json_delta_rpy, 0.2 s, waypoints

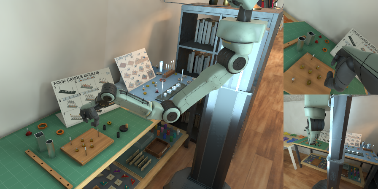R 542 -559 136, 4 -2 -100, -6 -100 2, 13, tips 22 33 128, 23 79 131, 7 52 89, -13 48 80. Base. Camera 1165 164 821, -74 -47 -47, -55 83 3

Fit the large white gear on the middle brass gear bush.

{"arm": {"position": {"x": -0.1, "y": 0.0, "z": -0.1}, "thumb": {"thumb_x": 0.1, "thumb_y": -0.5, "thumb_z": 0.1}, "index": {"index_x": 0.0, "index_y": 0.3, "index_z": 0.0}, "middle": {"middle_x": -0.1, "middle_y": 0.1, "middle_z": 0.2}, "ring": {"ring_x": 0.0, "ring_y": -0.1, "ring_z": -0.6}}, "base": {"forward": -8.4, "left": 0.0, "turn_left": -0.4}}
